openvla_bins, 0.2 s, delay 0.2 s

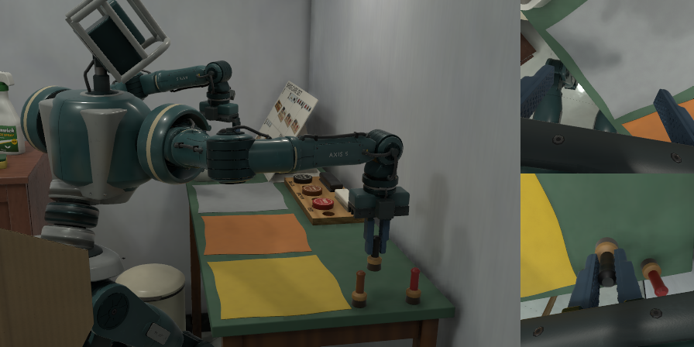R 233 149 1216, -1 96 29, 98 -4 17, 17. L -121 -87 1760, -1 96 29, 82 17 -54, 110. Base. Camera 584, 1 -96 -29

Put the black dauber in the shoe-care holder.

124 118 157 128 128 128 30 128 128 128 128 128 128 255 128 128 128
